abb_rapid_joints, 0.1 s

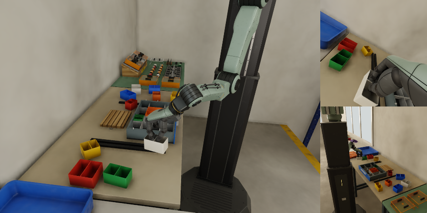R joints 20 11 91 -37 -90 73, 514 -285 139, 0 -3 -100, -11 -99 3, 0, tips 19 47 148, 31 63 150, 8 65 149, -13 48 73. Torso joints 832. Base. Camera 1214 -26 653, -85 -30 -43, -35 94 4
MoveAbsJ [19.8,10.8,90.6,-37.4,-90.4,72.8], vmax, fine, tool0;
g_MoveTo 0.0;
Set_thumb [19.5,46.9,148.2];
Set_index [30.7,63.3,150.1];
Set_middle [7.7,64.6,149.4];
Set_ring [-13.4,48.3,72.9];
Set_torso [832.0];
Set_base [0.0,0.0,0.0];

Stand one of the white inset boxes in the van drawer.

MoveAbsJ [19.7,11.1,91.9,-37.5,-91.9,71.7], vmax, fine, tool0;
Set_thumb [21.5,60.9,143.4];
Set_index [28.9,56.3,147.5];
Set_middle [7.4,59.2,147.0];
Set_ring [-13.4,49.3,70.8];
Set_base [0.1,0.0,0.0];
